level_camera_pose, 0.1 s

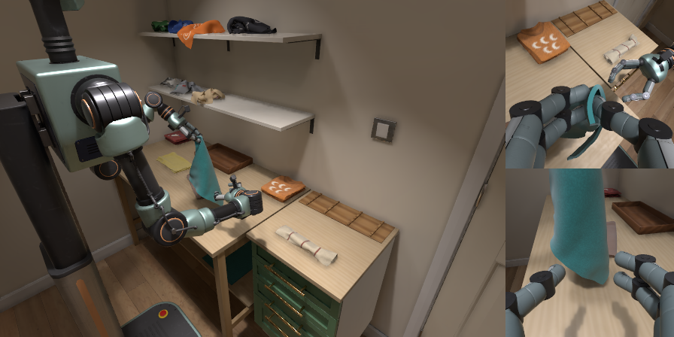R -134 631 977, -51 30 81, 83 -6 55, 49, tips 0 -34 145, 12 33 146, -12 32 147. L -243 452 1101, 72 68 -14, -3 -17 -98, 0, tips 0 7 143, 12 -8 145, -12 -7 145. Base. Camera 816, -1 48 88, 100 3 0
R466658494449530581583494555049t500500500i500500500m500500500 L439613525572568486497483402000t500500500i500500500m500500500 B500500500

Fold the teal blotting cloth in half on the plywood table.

L439613525573567486489492401000t500480488i500517492m500516492
